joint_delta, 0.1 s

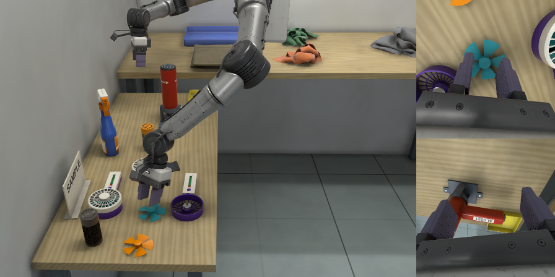R joints 71 12 -82 91 70 -87 -125, 504 51 242, 6 11 -99, 39 -92 -7, 94. L joints -16 82 -25 80 62 -39 -109, 316 721 67, 17 30 -94, 87 -49 0, 35. Torso joints 448. Base. Camera 33 1632 830, 10 -85 -51, -99 -11 -1

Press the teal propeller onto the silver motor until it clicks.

L520475499483482490487500 B500500500
